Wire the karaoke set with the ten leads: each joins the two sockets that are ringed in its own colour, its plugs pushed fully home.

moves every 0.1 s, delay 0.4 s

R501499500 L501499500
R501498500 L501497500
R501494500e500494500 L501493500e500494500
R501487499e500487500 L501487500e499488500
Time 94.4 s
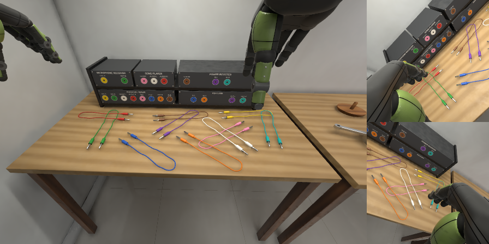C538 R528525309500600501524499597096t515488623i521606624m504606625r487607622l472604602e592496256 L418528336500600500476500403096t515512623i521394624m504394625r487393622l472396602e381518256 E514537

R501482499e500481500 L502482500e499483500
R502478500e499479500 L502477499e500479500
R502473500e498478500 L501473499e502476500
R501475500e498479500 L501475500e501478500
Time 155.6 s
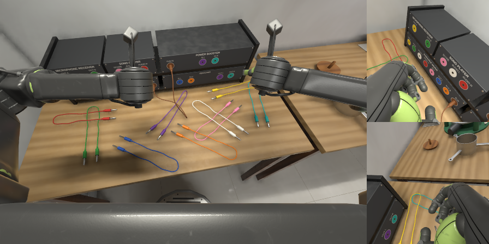C559 R561593358475566571597517517014t517527606i517568608m506544574r490540566l478539559e616558288 L464593348524566571597483483014t517474606i518433608m506457575r490460566l479461560e404560303 E500558

B499450471
B499455474
B500461478
B500468482
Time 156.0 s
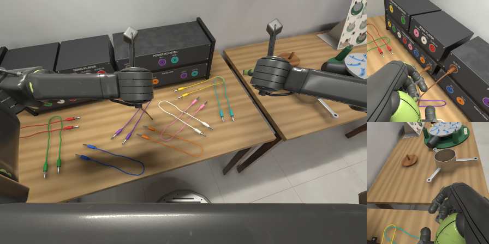C559 R561593358475566571597518517014t517527606i517568608m506544574r490540566l478539559e615558288 L464593348524566571597483483014t517474606i518433608m506457575r490460566l479461560e403560303 E500558

B500475486
B500483490
B500491495
hold
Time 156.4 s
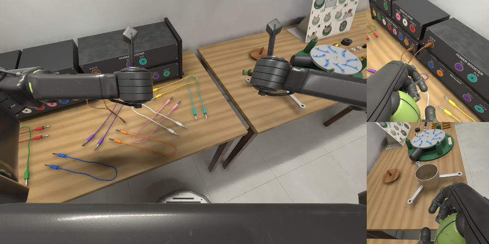C559 R560593358475566571597518517014t517527606i517568608m506544574r490540566l478539559e615558289 L463593349524566571597483483014t517474606i518433608m506457575r490460566l479461560e403560303 E500558

hold
hold
hold
hold
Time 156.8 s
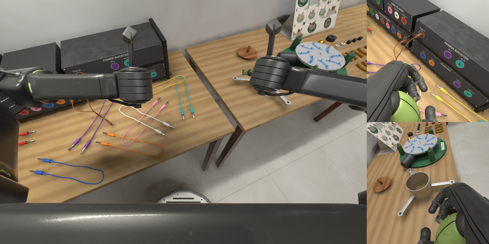C559 R560593358475566571597518517014t517527606i517568608m506544574r490540566l478539559e614558289 L463593349524566571597483483014t517474606i518433608m506457575r490460566l479461560e402560303 E500558

hold
hold
hold
hold
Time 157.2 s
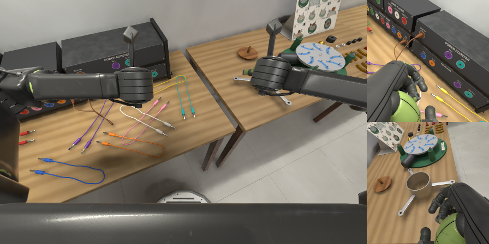C559 R561593358475566571597517517014t517527606i517568608m506544574r490540566l478539559e616558289 L464593349524566571597483483014t517474606i518433608m506457575r490460566l479461560e404560303 E500558

L496505497499496500500e503490503
L492513495498491501500e506482506
L485523491497483502500e511479509
L479531488495476502500e517480511
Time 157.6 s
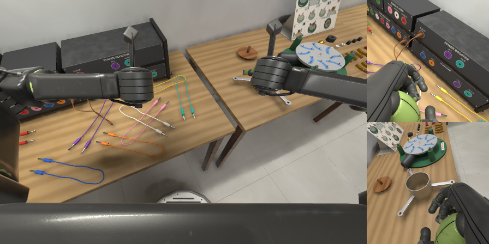C559 R561593358475566571597518517014t517527606i517568608m506544574r490540566l478539559e616558289 L464593349524566571597483483014t517474606i518433608m506457575r490460566l479461560e404560303 E500558

L475537487494472503500e519488511
L473540487494471502500e517502508
L473541486493470501500e514508506
L473541485492470500500e512506505
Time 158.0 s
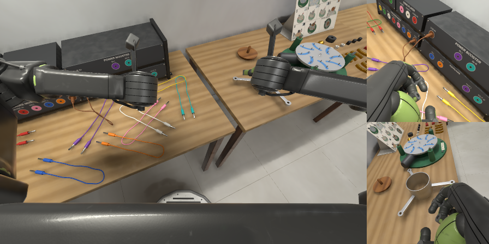C559 R561593358475566571597517517014t517527606i517568608m506544574r490540566l478539559e616558289 L460599347513568572599484498014t517474606i518433608m506457575r490460566l479461560e407554305 E500558

L473540486493470500500e512502505
L473541487493470499500e510504504
L473541487493470498500e503516500
L474540487493470497500
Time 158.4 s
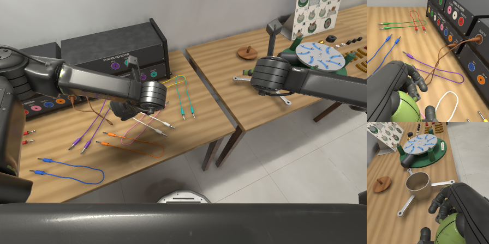C559 R561593358475566571597518517014t517527606i517568608m506544574r490540566l478539559e616558289 L449614342484574566593488535014t517474606i518433608m506457575r490460566l479461560e413553309 E500558

L474538488494472497500
L476535489495475497500
L482526491497481497500
L488516494498488498500
